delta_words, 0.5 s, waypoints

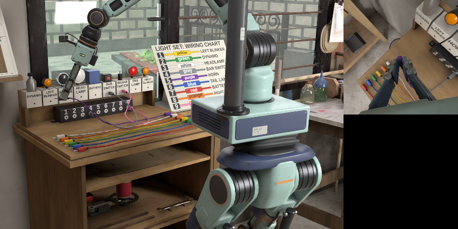R -360 374 1646, -42 90 -6, -13 0 99, 12. Camera 530, 0 26 97, 100 -1 0

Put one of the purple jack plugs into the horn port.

R right 13 up 12 away 39 cw 32 close 12
